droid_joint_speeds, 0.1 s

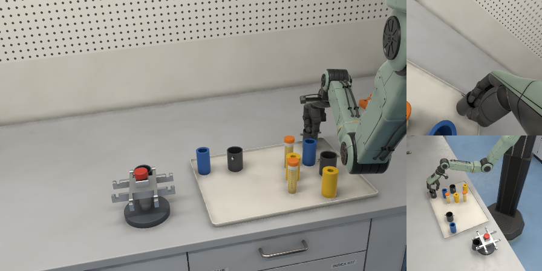R joints 54 28 78 5 -70 -8, 512 -529 990, 0 0 -100, 70 -71 0, 12, tips 19 40 148, 30 72 150, 9 71 150, -13 48 79. Torso joints 786. Base. Camera -63 707 1686, 59 -66 -46, -77 -63 -7

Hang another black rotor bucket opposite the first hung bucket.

[0.00, -0.01, -0.04, 0.01, 0.05, -0.01, 0.96, 0.000, 0.000, 0.000, 0.000, 0.000, 0.000, 0.000, -0.019, 0.001, 0.000, 0.000, 0.000, 0.000, 0.000, 0.000, 0.00]
